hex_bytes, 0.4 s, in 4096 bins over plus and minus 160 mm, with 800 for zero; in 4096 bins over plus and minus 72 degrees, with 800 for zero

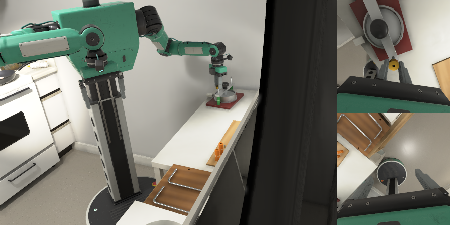R -250 354 878, 0 100 0, -88 0 -48, 110. L 218 594 1513, 0 100 0, 40 0 -91, 25. Base. Camera 724, -5 43 90, 99 11 0

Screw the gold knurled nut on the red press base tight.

8008008008008008000008008067F580980DD6AFFA800800800
